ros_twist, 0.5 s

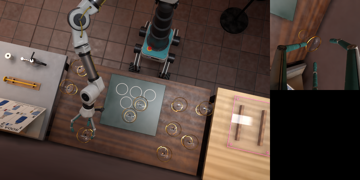R 878 -260 164, 67 -4 -74, 74 -5 67, 106, tips 0 -42 200, 59 34 199, -58 34 200. Base. Camera 778 32 1517, -16 -5 -99, -28 96 -1

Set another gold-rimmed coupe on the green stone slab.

twist: {linear: {x: 0.035, y: -0.005, z: -0.079}, angular: {x: -0.01, y: 0.00, z: -0.02}}
gripper: {position: 0.105}
thumb: {thumb_x: 0.000, thumb_y: 0.000, thumb_z: 0.000}
index: {index_x: 0.000, index_y: 0.000, index_z: 0.000}
middle: {middle_x: 0.000, middle_y: 0.000, middle_z: 0.000}
cmd_vel: {linear: {x: 0.000, y: 0.000}, angular: {z: 0.000}}
